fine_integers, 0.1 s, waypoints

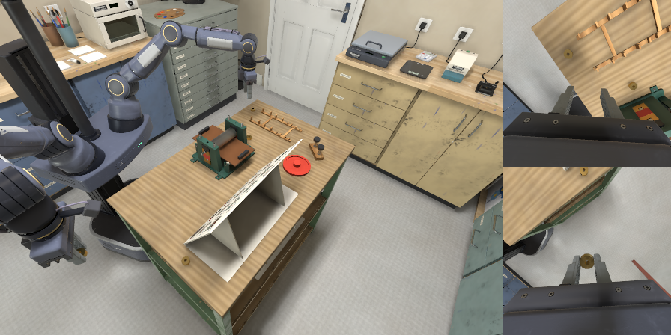R 498 -505 232, 0 0 -100, 65 -76 0, 23. L 602 393 151, 0 0 -100, 56 -83 0, 47. Base. Camera 914 -609 777, -18 65 -74, 95 30 4
49825,-50525,23239,29469,10883,53,2324,60194,39338,15125,30041,9156,-22,4749,0,0,0

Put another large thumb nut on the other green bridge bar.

49843,-50556,23227,29480,10780,24,1334,61091,46610,9294,28861,12542,-17,4749,-6,25,3
